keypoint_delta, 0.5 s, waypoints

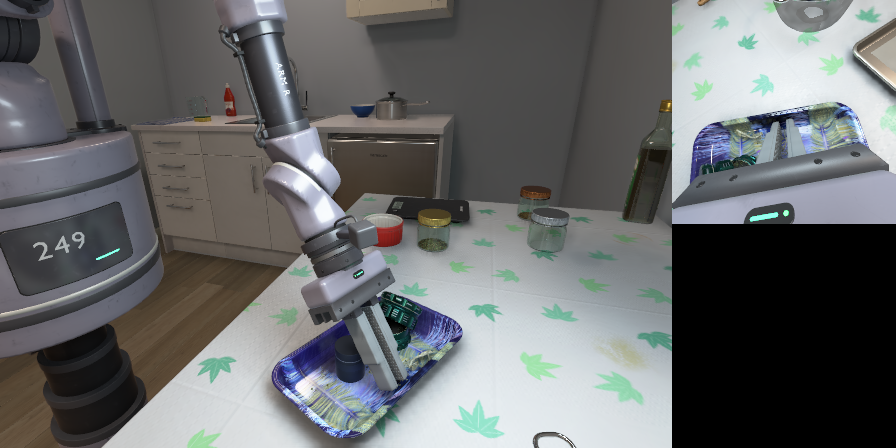R 54 338 348, 39 85 -36, -68 0 -73, 11. Camera 361, -1 37 93, 100 4 0

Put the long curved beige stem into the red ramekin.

R500507500
